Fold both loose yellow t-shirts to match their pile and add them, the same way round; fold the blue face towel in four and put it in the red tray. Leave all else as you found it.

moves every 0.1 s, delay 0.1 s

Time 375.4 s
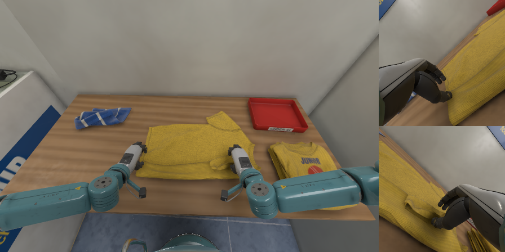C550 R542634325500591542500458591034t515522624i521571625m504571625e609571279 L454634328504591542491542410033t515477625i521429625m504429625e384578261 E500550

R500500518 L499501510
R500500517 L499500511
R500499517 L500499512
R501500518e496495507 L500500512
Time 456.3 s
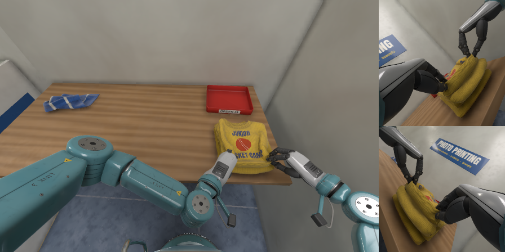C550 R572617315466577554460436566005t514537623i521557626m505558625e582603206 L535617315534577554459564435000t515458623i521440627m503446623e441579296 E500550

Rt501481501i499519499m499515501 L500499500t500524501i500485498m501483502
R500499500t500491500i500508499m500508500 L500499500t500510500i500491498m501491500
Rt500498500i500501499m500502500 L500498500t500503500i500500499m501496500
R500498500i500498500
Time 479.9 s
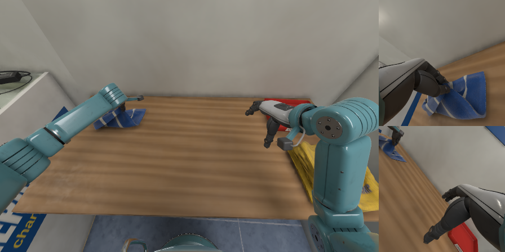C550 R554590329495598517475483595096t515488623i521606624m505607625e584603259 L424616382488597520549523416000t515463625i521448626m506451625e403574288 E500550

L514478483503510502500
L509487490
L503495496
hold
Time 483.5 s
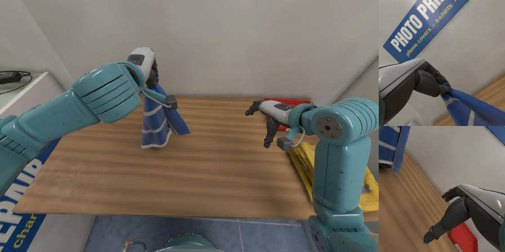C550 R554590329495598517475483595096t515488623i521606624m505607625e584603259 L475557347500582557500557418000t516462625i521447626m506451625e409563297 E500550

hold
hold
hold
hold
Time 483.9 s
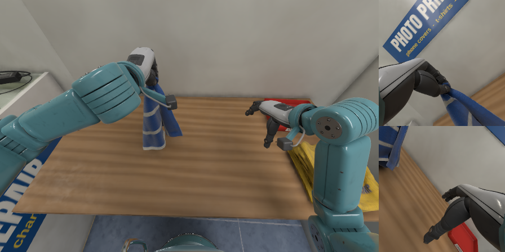C550 R554590329495598517475483595096t515488623i521606624m505607625e584603259 L475557347500582557500557418000t516462625i521447626m506451625e409563297 E500550

hold
hold
hold
hold
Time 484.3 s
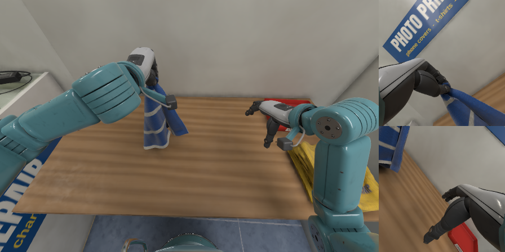C550 R554590329495598517475483595096t515488623i521606624m505607625e584603259 L475557347500582557500557418000t516462625i521447626m506451625e409563297 E500550

hold
hold
hold
hold
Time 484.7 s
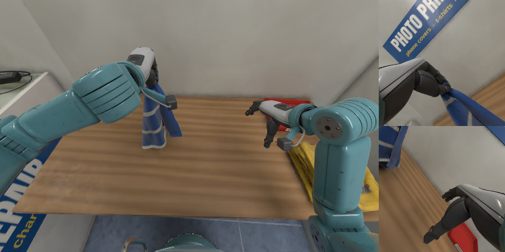C550 R554590329495598517475483595096t515488623i521606624m505607625e584603259 L475557347500582557500557418000t516462625i521447626m506451625e409563297 E500550

hold
hold
hold
hold
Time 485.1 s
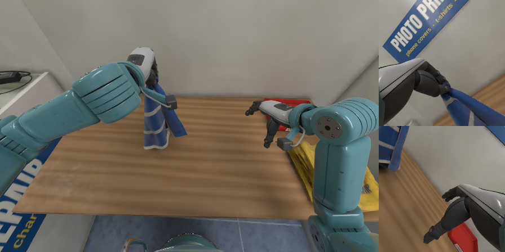C550 R554590329495598517475483595096t515488623i521606624m505607625e584603259 L475557347500582557500557418000t516462625i521447626m506451625e409563297 E500550

hold
hold
hold
hold
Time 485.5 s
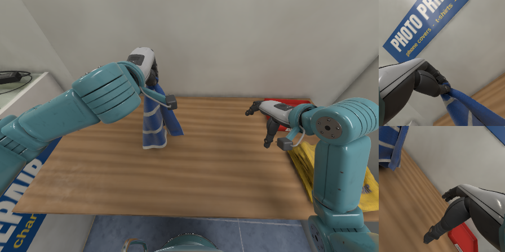C550 R554590329495598517475483595096t515488623i521606624m505607625e584603259 L475557347500582557500557418000t516462625i521447626m506451625e409563297 E500550

hold
hold
hold
hold
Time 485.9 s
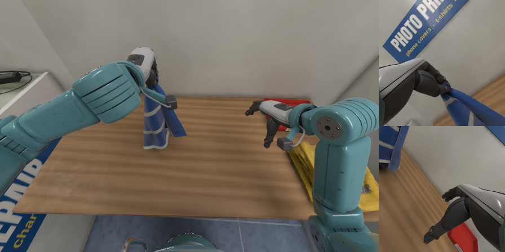C550 R554590329495598517475483595096t515488623i521606624m505607625e584603259 L475557347500582557500557418000t516462625i521447626m506451625e409563297 E500550

hold
hold
hold
hold
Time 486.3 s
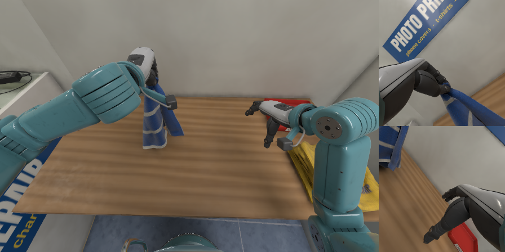C550 R554590329495598517475483595096t515488623i521606624m505607625e584603259 L475557347500582557500557418000t516462625i521447626m506451625e409563297 E500550

hold
hold
hold
hold
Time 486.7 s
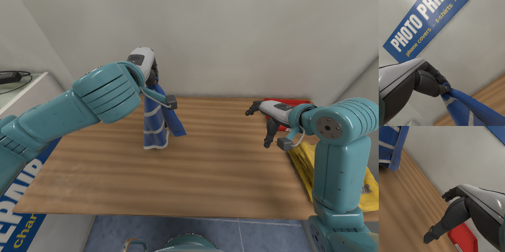C550 R554590329495598517475483595096t515488623i521606624m505607625e584603259 L475557347500582557500557418000t516462625i521447626m506451625e409563297 E500550

hold
hold
hold
hold
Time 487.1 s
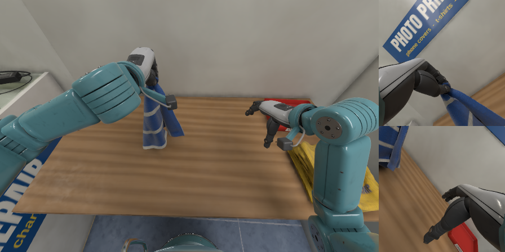C550 R554590329495598517475483595096t515488623i521606624m505607625e584603259 L475557347500582557500557418000t516462625i521447626m506451625e409563297 E500550

hold
hold
hold
hold
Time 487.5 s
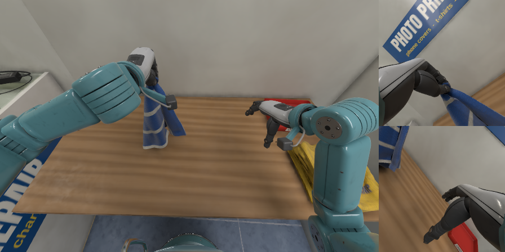C550 R554590329495598517475483595096t515488623i521606624m505607625e584603259 L475557347500582557500557418000t516462625i521447626m506451625e409563297 E500550

hold
hold
hold
hold
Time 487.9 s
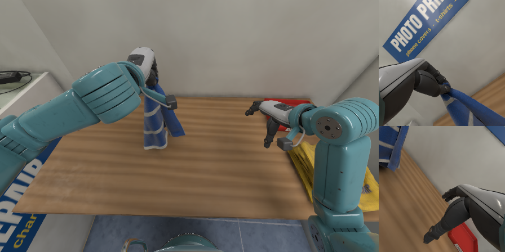C550 R554590329495598517475483595096t515488623i521606624m505607625e584603259 L475557347500582557500557418000t516462625i521447626m506451625e409563297 E500550

hold
hold
hold
hold
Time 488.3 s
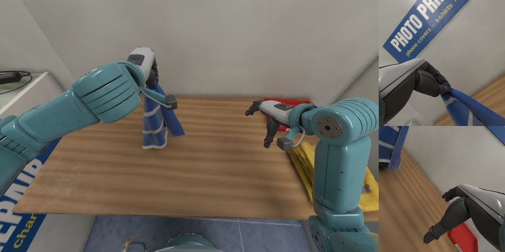C550 R554590329495598517475483595096t515488623i521606624m505607625e584603259 L475557347500582557500557418000t516462625i521447626m506451625e409563297 E500550

hold
hold
hold
hold
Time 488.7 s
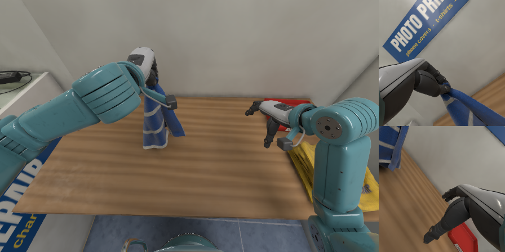C550 R554590329495598517475483595096t515488623i521606624m505607625e584603259 L475557347500582557500557418000t516462625i521447626m506451625e409563297 E500550

hold
hold
hold
hold
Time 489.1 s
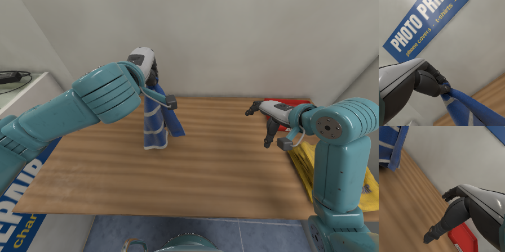C550 R554590329495598517475483595096t515488623i521606624m505607625e584603259 L475557347500582557500557418000t516462625i521447626m506451625e409563297 E500550

hold
hold
hold
hold
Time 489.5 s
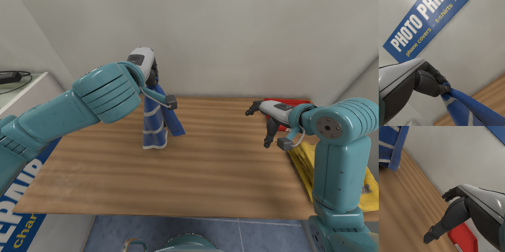C550 R554590329495598517475483595096t515488623i521606624m505607625e584603259 L475557347500582557500557418000t516462625i521447626m506451625e409563297 E500550

hold
hold
hold
hold
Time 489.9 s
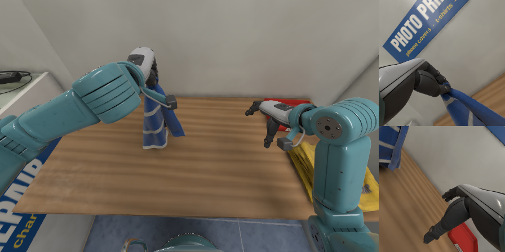C550 R554590329495598517475483595096t515488623i521606624m505607625e584603259 L475557347500582557500557418000t516462625i521447626m506451625e409563297 E500550

hold
R495500503499501504500t500501500i500497501m500498500
R489500506498502509500t500506501i500488501m500492500
R485501509497503512500t500511501i500483501m500487500
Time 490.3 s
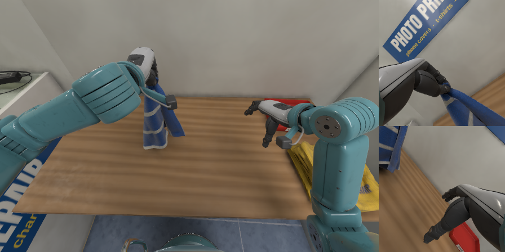C550 R552590330490598515477483596096t515490624i521601625m505604625e582603260 L475557347500582557500557418000t516462625i521447626m506451625e409563297 E500550

R483502509496503513500t500515501i500486501m500487501
R481502509496503515500t500513500i500488500m500487500e488503503
R479503509496504516500t500512500i500495500m500488500e495502501
R477505509496504516500t500506500i500496500m499490500e500501499
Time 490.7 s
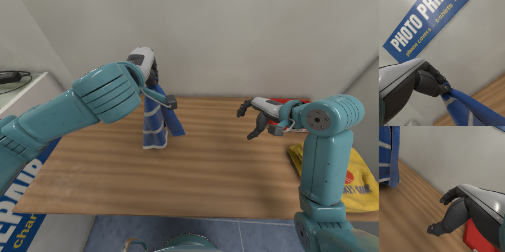C550 R543590333470595511485485598064t515507624i521584625m505586625e577604261 L475557347500582557500557418000t516462625i521447626m506451625e409563297 E500550

R474505509496504517500t500505500i500496500m499495500e497502497
R473506509495504518500t500504500m500497500e496502495
R472508508495504519500t500507500i500496500e499502494
R471509507495504518500t500501500i500499500e502503493
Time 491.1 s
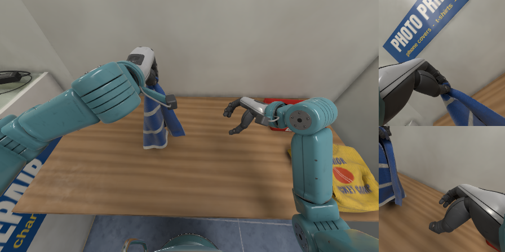C550 R531593337447585506495489599052t515513624i521580625m504581625e576605260 L475557347500582557500557418000t516462625i521447626m506451625e409563297 E500550

R470510507496504518500t500503500i500497500m500498500e500504492
R469510506496504518500t500499500i500501500m499500500e494505491
R470511505496505518500m500501500e494504490 Le498496501
R470512504496504517500m500501500e498503492
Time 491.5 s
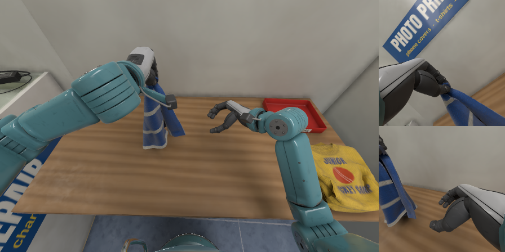C550 R518596339429571505502495600050t515514624i521579625m504580625e575606258 L475557347500582557500557418000t516462625i521447626m506451625e409563297 E500550

R471512504496504515500e501501494
R471514503497502510500e498501498
R472517502e497500502
R473519502e497500503
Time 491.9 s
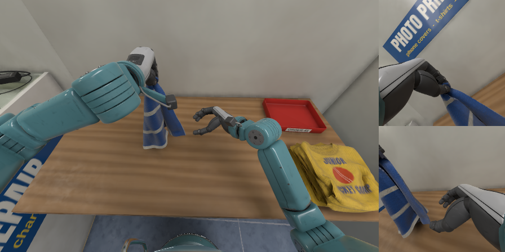C550 R506601341418557505506500600052t515513624i521580625m504581625e574607256 L475557347500582557500557418000t516462625i521447626m506451625e408562297 E500550

R477517501e497499504
R486511500e499499502
R495504500e500500501
hold
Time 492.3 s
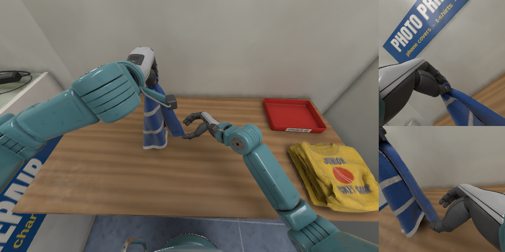C550 R498607341418557505506500600052t515513624i521580625m504581625e573607257 L475557347500582557500557418000t516462625i521447626m506451625e408562297 E500550

hold
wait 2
R501500500
hold
hold
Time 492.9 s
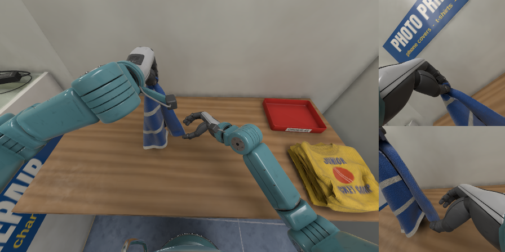C550 R498607341418557505506500600052t515513624i521580625m504581625e573606257 L475557347500582557500557418000t516462625i521447626m506451625e408562297 E500550

hold
R495504500
R490507500e498499502
R487509500e500498505
R488509501e499499504
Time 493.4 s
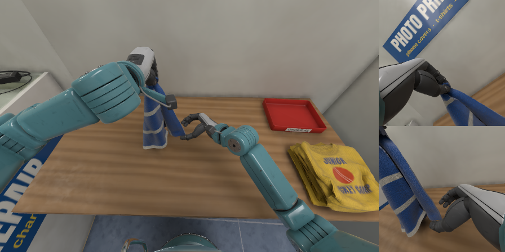C550 R495609341418557505506500600052t515513624i521580625m504581625e573607258 L475557347500582557500557418000t516462625i521447626m506451625e408562297 E500550

R492506501e497500502
Re498500501
hold
hold
Rt500505500i500495500m500495500
